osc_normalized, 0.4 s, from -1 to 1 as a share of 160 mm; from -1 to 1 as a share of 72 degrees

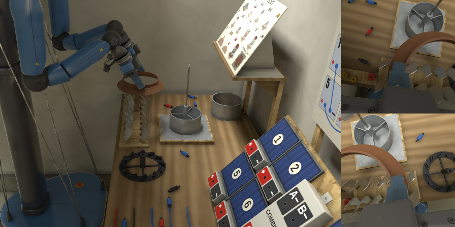R 439 -91 276, 51 -1 -86, -1 -100 1, 0. L 440 85 276, 51 1 -86, 1 -100 -1, 0. Base. Camera 448 -1427 893, 8 87 -49, 100 -7 4

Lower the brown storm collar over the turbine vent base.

[0.030, 0.009, 0.059, 0.002, -0.061, 0.002, 1.00, 0.035, 0.009, 0.056, 0.005, -0.057, -0.001, 1.00, 0.000, -0.001, 0.000]
